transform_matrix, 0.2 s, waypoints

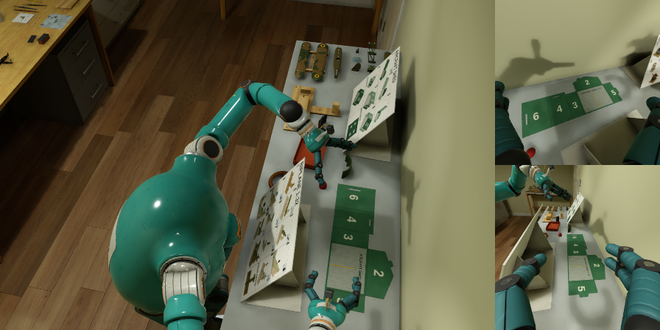R 447 -223 292, 33 90 -29, 94 -31 12, 89, tips 0 -56 146, 12 50 147, -12 50 147. L 506 162 298, 66 -52 -54, -57 -82 10, 126, tips 0 102 126, 12 -102 129, -12 -102 129. Base. Camera 243 -774 1393, -2 65 -76, 100 1 -2
right matrix: -0.022 0.944 0.329 0.447 0.313 -0.306 0.899 -0.223 0.950 0.122 -0.288 0.292; gripper: 0.089; thumb: 0.000 -0.056 0.146; index: 0.012 0.050 0.147; middle: -0.012 0.050 0.147
left matrix: 0.489 -0.566 0.664 0.506 -0.241 -0.819 -0.521 0.162 0.839 0.095 -0.536 0.298; gripper: 0.126; thumb: 0.000 0.102 0.126; index: 0.012 -0.102 0.129; middle: -0.012 -0.102 0.129
base: 0.000 0.000 0.000

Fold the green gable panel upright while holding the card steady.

right matrix: 0.126 0.916 0.380 0.486 0.405 -0.398 0.823 -0.183 0.905 0.050 -0.422 0.282; gripper: 0.059; thumb: 0.000 -0.043 0.144; index: 0.012 0.031 0.131; middle: -0.012 0.031 0.131
left matrix: 0.585 -0.555 0.591 0.526 -0.313 -0.827 -0.467 0.152 0.748 0.089 -0.658 0.283; thumb: 0.000 0.103 0.125
